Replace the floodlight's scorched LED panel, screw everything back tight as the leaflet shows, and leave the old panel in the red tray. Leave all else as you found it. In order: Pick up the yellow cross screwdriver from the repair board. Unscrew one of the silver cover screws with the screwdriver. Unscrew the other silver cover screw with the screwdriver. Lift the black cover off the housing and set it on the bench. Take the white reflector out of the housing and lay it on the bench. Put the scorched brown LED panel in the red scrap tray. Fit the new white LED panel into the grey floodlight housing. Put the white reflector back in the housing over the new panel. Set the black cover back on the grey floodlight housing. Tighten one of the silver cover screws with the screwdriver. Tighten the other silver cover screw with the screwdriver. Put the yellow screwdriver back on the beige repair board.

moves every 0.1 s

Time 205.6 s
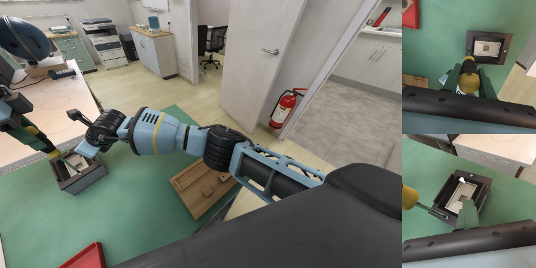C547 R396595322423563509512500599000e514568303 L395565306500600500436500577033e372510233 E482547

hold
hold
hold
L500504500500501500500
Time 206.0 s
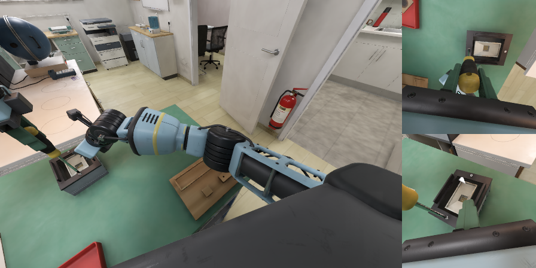C547 R396595322423563509512500599000e514568303 L395565306500600501435500576033e372510232 E482547

L500508500500506500500
L500506499500526500500
L500505499500548500500
L500504499499558499500
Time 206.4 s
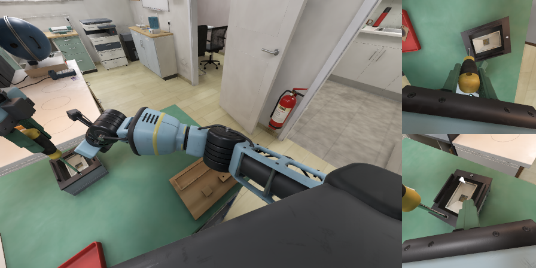C547 R396595322423563509512500599000e514568303 L395567305500600500479500598033e371512233 E482547

L500504499499560499500e497507500
L499504498500560499500e497505498
L499504498500560499500e497506498
L499504498500560500500e497507499
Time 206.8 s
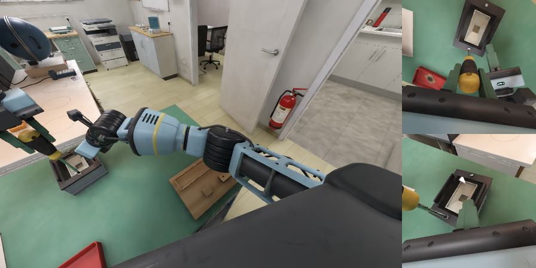C547 R396595322423563509512500599000e514568303 L395567305500600500554500584033e370515233 E482547

L499504499500560500500
L498504499500560499500
L497504499500559499500
L498504499500558499500e498506500
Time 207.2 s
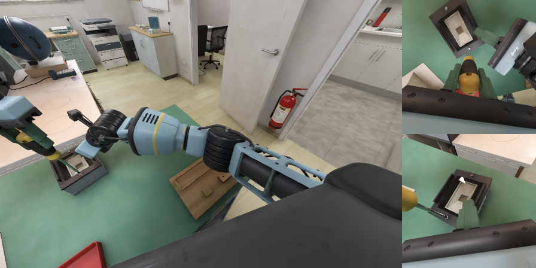C547 R396595322423563509512500599000e514568303 L395567304500600500599500511033e368518233 E482547

L498504500500558499500e498504498
L498504500500558499500e498505499
L498504501500557499500e498506500
L498504501500557499500e498508501
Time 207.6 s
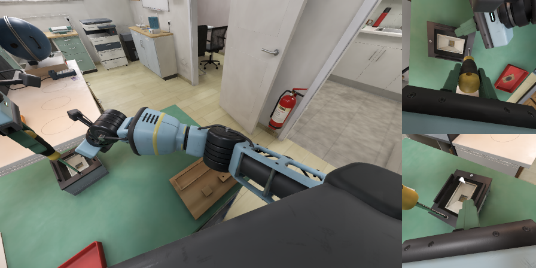C547 R396595322423563509512500599000e514568303 L394567304500600500566500425033e368520233 E482547

L498504502500557499500e499505501
L499504502500557499500
L499504502500557500500
L500504502500558500500
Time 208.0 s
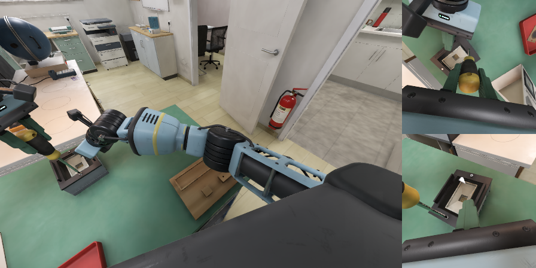C547 R396595322423563509512500599000e514568303 L393567305500600500486500401033e368522233 E482547

L500504502500559499500
L500504502500560499500e499504502
L500503501500560499500e500502501
L501501501500541500500
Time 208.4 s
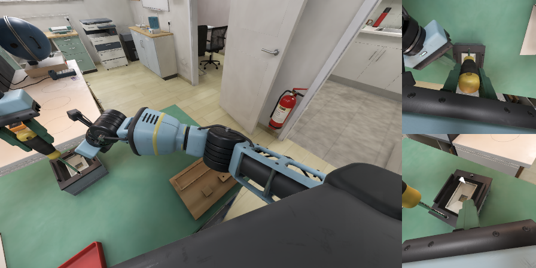C547 R396595322423563509512500599000e514568303 L394567305500600501416500445033e368523234 E482547

L500497500500511500500
L500495500500481500500
L499496499500458500500
L500499499500446500500e501494498
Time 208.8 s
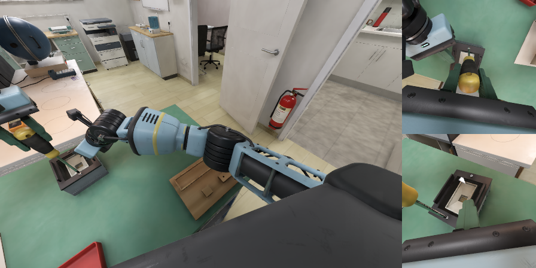C547 R396595322423563509512500599000e514568303 L394566305500600500442500418033e368523234 E482547

L499500498500442500500
L500500498500442500500
L500501498500442500500
L501499499500442501500e501495498
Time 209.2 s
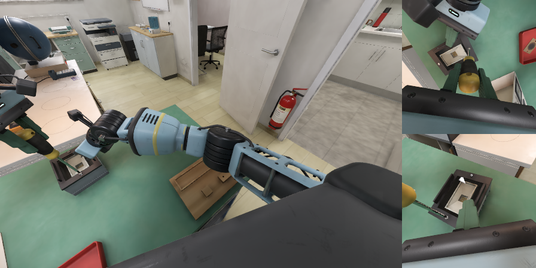C547 R396595322423563509512500599000e514568303 L393566305500600501526501403033e368522233 E482547

L502500499500442501500
L502500499500442500500e502492499
L501499499500442500500
L501500499500442500500
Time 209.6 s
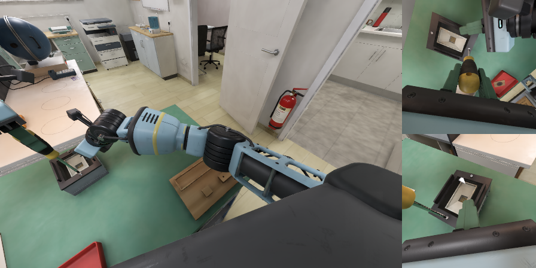C547 R396595322423563509512500599000e514568303 L394566304500600500591500458033e368518232 E482547

L502501500500442501500
L502500501500442501500e502493499
L502500501500442500500
L501499501500442500500
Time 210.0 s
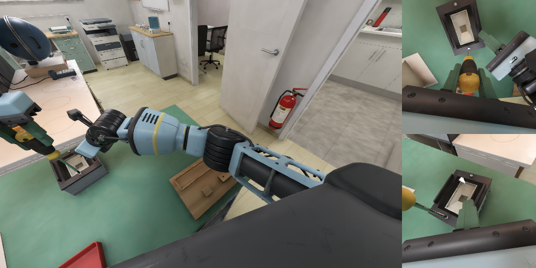C547 R396595322423563509512500599000e514568303 L395566304500600500590500543033e369516232 E482547

L501500501500442500500
L501500502500442501500e503492499
L501500502500442501500
L500499502500442501500
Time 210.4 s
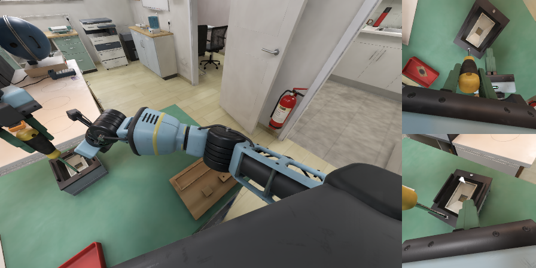C547 R396595322423563509512500599000e514568303 L395565305500600501525500597033e370513232 E482547

L500499501500442500500e503492500
L499501501500442500500
L499500502500442500500
L500501501500457500500
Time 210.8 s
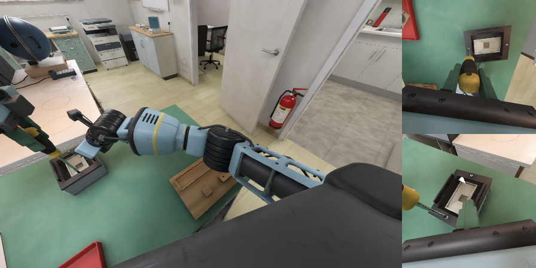C547 R396595322423563509512500599000e514568303 L395566306500600500444500583033e371511233 E482547

L500500500500481500500
hold
L500499500500499500500
hold
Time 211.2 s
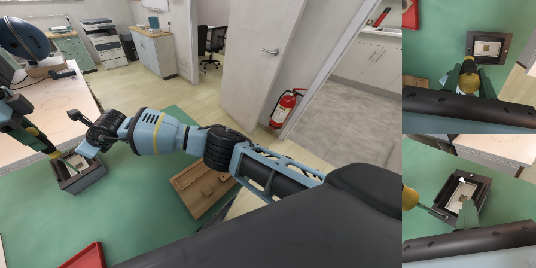C547 R396595322423563509512500599000e514568303 L395566306500600500437500577033e371511233 E482547

hold
L500500500
L500504500500501500500
L500507500500506500500
L500505499500526500500e499502500
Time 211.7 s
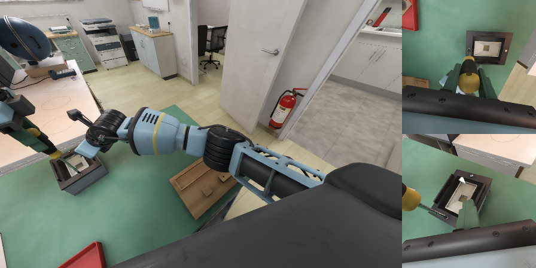C547 R396595322423563509512500599000e514568303 L395567306500600500440500580033e371511233 E482547

L500505499500548500500e498504499
L500504499500558499500e497507500
L500504498500559499500e496509499
L499504498500560500500e496508498
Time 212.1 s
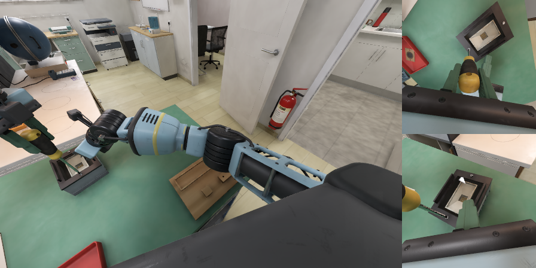C547 R396595322423563509512500599000e514568303 L395567305500600500503500600033e370513233 E482547

L499504498500560500500e496509499
L498504499500560499500e496509499
L498504499500560499500e497508500
L498504499500560500500e497507499
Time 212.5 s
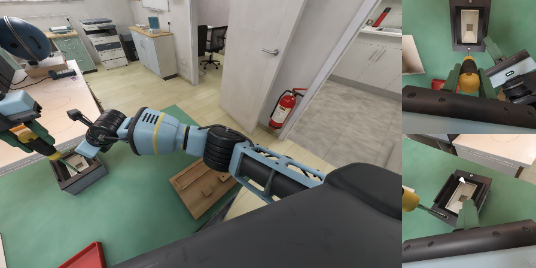C547 R396595322423563509512500599000e514568303 L395567304500600500586500551033e369516232 E482547

L498504499500560500500e497508499
L497503500500559499500e497508499
L497503500500557499500
L498503500500557499500e498506500
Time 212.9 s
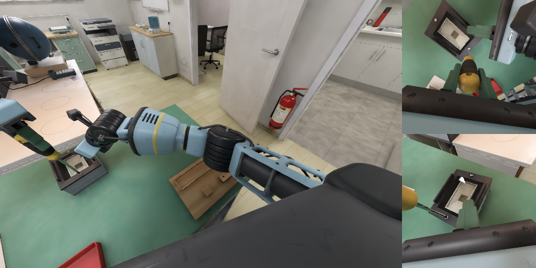C547 R396595322423563509512500599000e514568303 L394567304500600500594500467033e368519232 E482547

L498503501500557500500
L498503501500557500500
L498503502500557499500e499505501
L498503502500557499500
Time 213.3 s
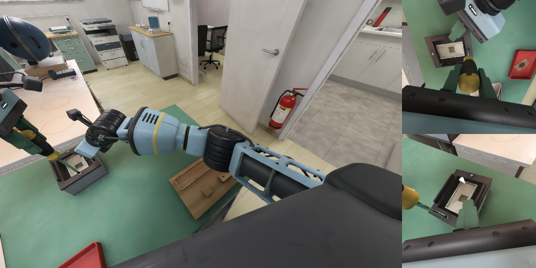C547 R396595322423563509512500599000e514568303 L394567304500600500537500407033e368521233 E482547

L499503502500557499500
L500503502500558499500e499505501
L500503502500559499500
L501503502500560499500e499504501
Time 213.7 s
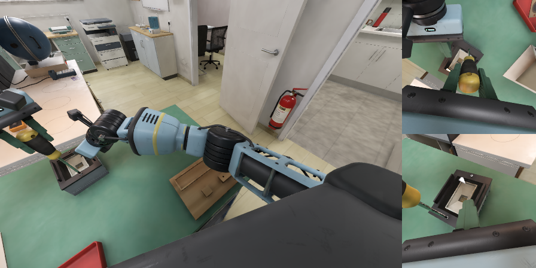C547 R396595322423563509512500599000e514568303 L393567305500600500453500412033e368523234 E482547

L501503501500560499500
L501501501500541500500
L500497500500511500500
L499495499500481500500e500495499
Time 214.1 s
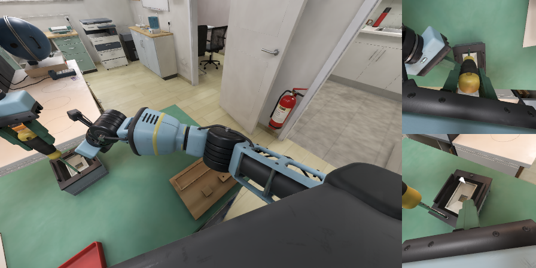C547 R396595322423563509512500599000e514568303 L394567306500600500414500450033e368524235 E482547

L499496499500457500500e500494497
Re500499500 L500499499500445500500e501494498
L500500499500443500500
L500500498500443501500
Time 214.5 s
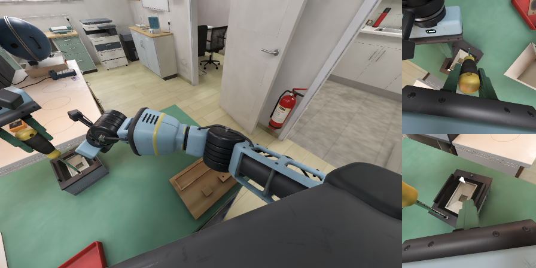C547 R396596322423563509512500599000e514568303 L393566305500600500470500405033e368522234 E482547

L500500498500442501500e500496496
L500500498500442500500
L501499498500442500500
L501498499500442501500e502492499
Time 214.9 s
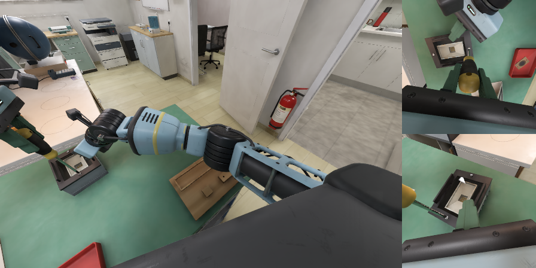C547 R396594322423563509512500599000e514567303 L394565304500600500544500410033e368519232 E482547

L502501499500442501500
L502500500500442501500
L501501500500442500500e501494498
L501500501501442500500
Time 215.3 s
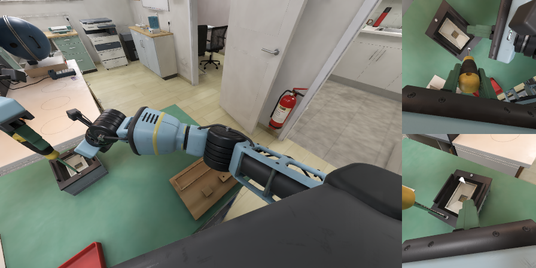C547 R396595322423563509512500599000e514568303 L394566304500600500599500487033e369517232 E482547

L502499501500442501500
L502501500499442501500
L502499501500442500500e503493501
L501500502501442500500
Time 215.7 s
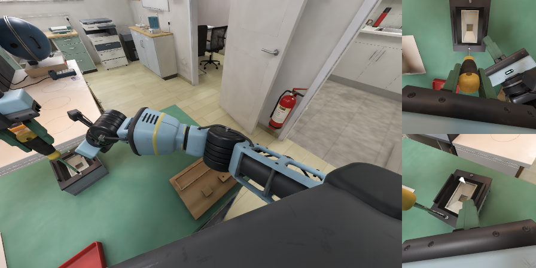C547 R396595322423563509512500599000e514568303 L395566305500600500573500568033e370515232 E482547

L500500502500442501500
L500500502500442501500e504492501
L500500502500442501500
L500500501500442500500
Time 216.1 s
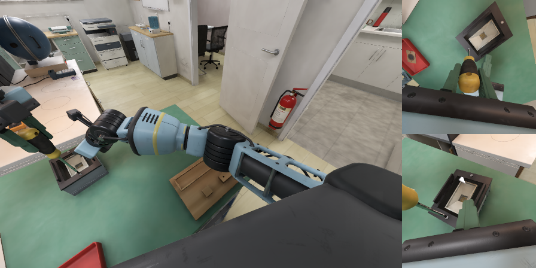C547 R396595322423563509512500599000e514568303 L395566305500600500495500600033e371512232 E482547

L500499501500442500500e504491500
L499500501500457500500
L499499501500480500500
L500500500
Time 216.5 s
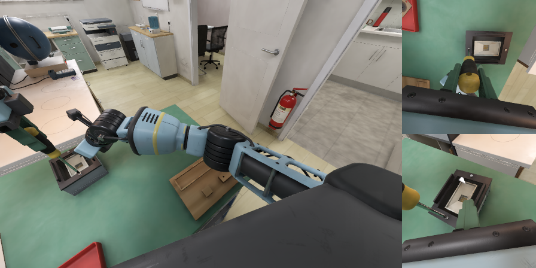C547 R396595322423563509512500599000e514567303 L395566306500600500438500579033e372509232 E482547

hold
hold
hold
L500504500500501500500
L500507500500506500500
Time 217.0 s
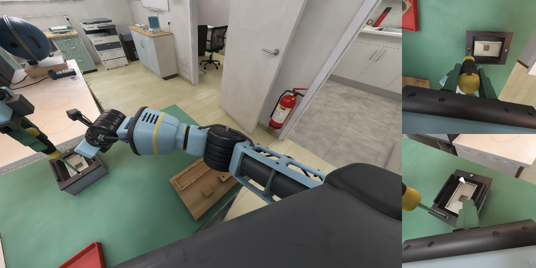C547 R396595322423563509512500599000e514567303 L395567306500600500439500580033e372510232 E482547

L501505499500526500500
L501504499500547500500
L500504498500558499500e496507498
L500504498500560499500
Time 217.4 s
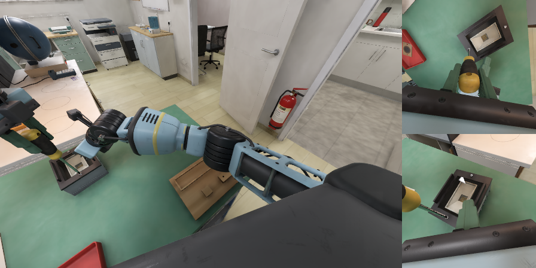C547 R396595322423563509512500599000e514568303 L395567305500600500504500600033e371512233 E482547

L500504498500560499500
L499504499500560499500
L498504499500560499500e497507499
L498504499500560499500e497506498
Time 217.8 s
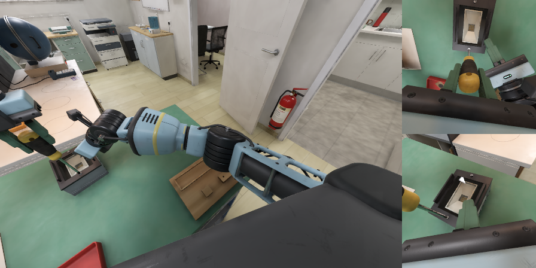C547 R396595322423563509512500599000e514568303 L395567304500600500581500559033e369515232 E482547

L498504499500560500500e497507499
L498504499500560500500e497507499
L497504500500559499500e497508499
L497503500500558499500e497508499
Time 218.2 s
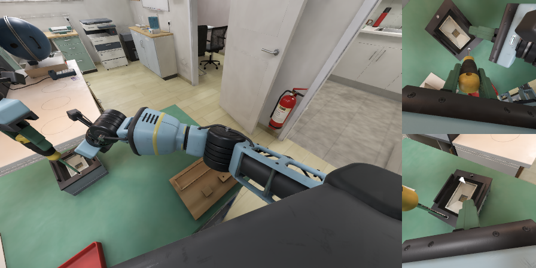C547 R396595322423563509512500599000e514567303 L394567304500600500597500475033e369517232 E482547

L498503500500557499500
L498503501500557500500e498505499
L498503501500557500500
L498503502500557499500
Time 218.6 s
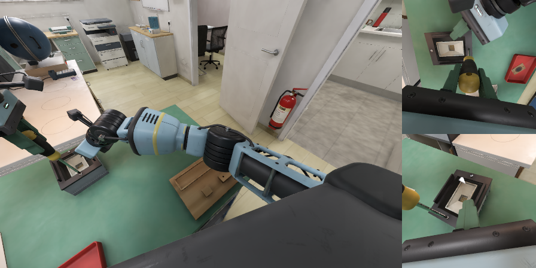C547 R396595322423563509512500599000e514568303 L394567304500600500545500411033e368520233 E482547

L498503502500557499500e499504500
L499503502500557499500
L500503502500558500500
L501503502500560500500
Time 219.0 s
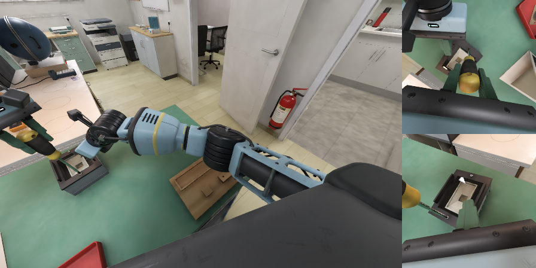C547 R396595322423563509512500599000e514568303 L393567305500600500462500408033e368522234 E482547

L501503502500560499500e499504502
L500503502500560499500
L500501501500541499500
L500497500500511500500
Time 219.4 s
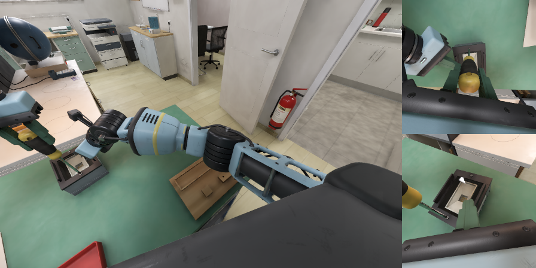C547 R396595322423563509512500599000e514568303 L394567306500600500412500452033e368524235 E482547

L500495500500481500500
Re500500501 L500496499500458500500e501493498
L499499498500446500500e501492497
L499499498500442501500
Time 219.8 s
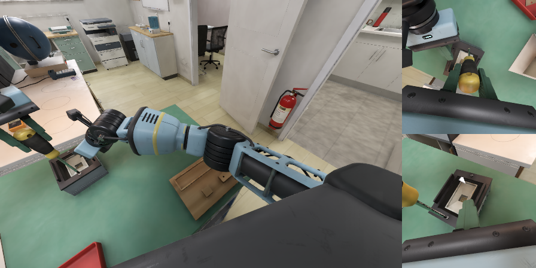C547 R396595322423563509512500599000e514567303 L394566305500600500448500414033e368521233 E482547

L500499499500442501500
L501500499500442500500
L501501498500442500500e500494496
L501500498500442501500
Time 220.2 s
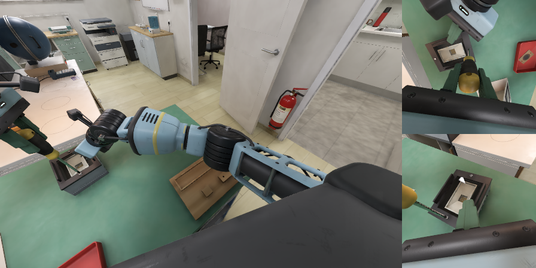C547 R396595322423563509512500599000e514568304 L394566305500600500543500410033e368520233 E482547

L501499499500442501500
L501502499500442500500
L501500500500442500500e501494497
L502500500500442500500
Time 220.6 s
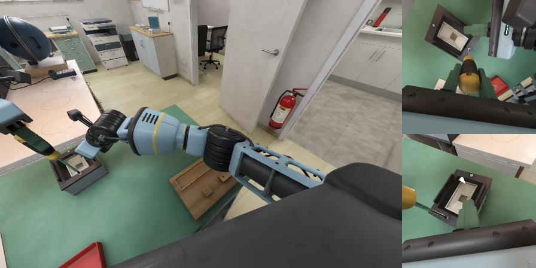C547 R396595322423563509512500599000e514568303 L394567304500600500594500465033e368518232 E482547

L502499500500442501500
L502499500500442501500e503492500
L502500501500442501500
L502500501500442501500
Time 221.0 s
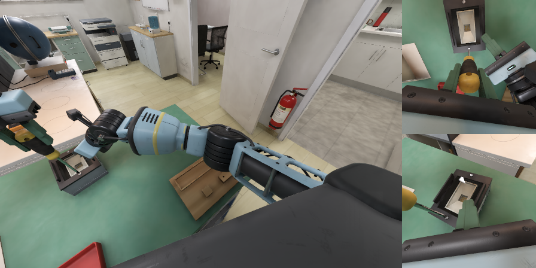C547 R396595322423563509512500599000e514567303 L395566304500600500581500558033e370515232 E482547

L501499502500442500500
L500500502500442500500e503492500
L500500502500442500500
L500500502500442501500
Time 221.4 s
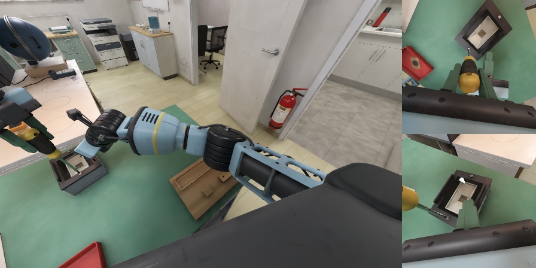C547 R396595322423563509512500599000e514567303 L395566305500600500518500598033e371512232 E482547

L500500502500442501500e504492501
L500499502500442501500
L499500500500457500500
L499500500500481500500
